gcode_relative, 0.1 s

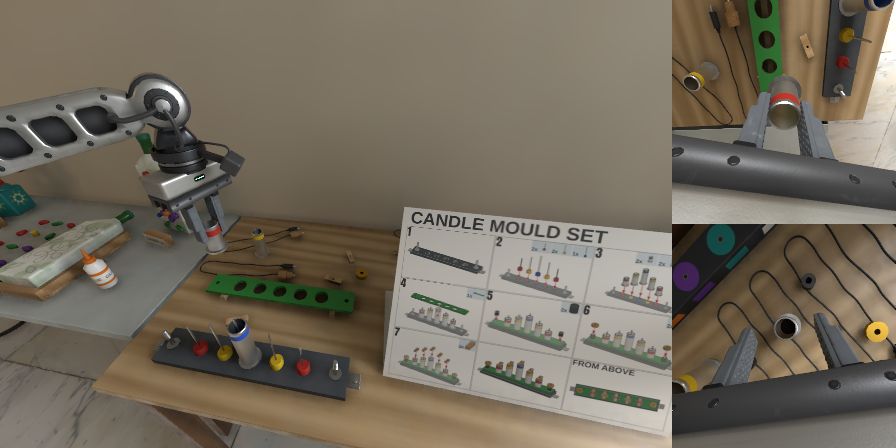R 510 -649 877, 40 -16 -90, -36 -93 0, 60. L 380 347 991, 1 0 -100, -99 14 -1, 29. Base. Camera 124 27 1245, 78 25 -58, 30 -95 0

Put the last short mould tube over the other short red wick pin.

T1 G91 G1 X0.9 Y0.3 Z-9.9 A0.0 B0.0 C0.0 S47.5
T2 G91 G1 X0.0 Y0.0 Z0.0 A0.0 B0.0 C0.0 S18.8
